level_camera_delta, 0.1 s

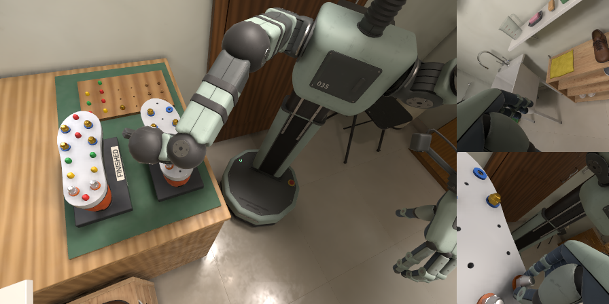R -32 547 306, 0 100 -1, 69 1 72, 7, tips 13 26 104, 13 53 107, 5 38 53, -9 36 47. L 350 358 76, 0 100 0, 38 0 92, 81, tips 13 10 103, 18 -89 104, 3 -89 105, -11 -90 102. Base. Camera 737, 13 84 52, 99 -15 0

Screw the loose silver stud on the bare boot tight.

R500500501500504499501t501499500i500501499m500500500r500500500 L500500501500500500500 B500500500
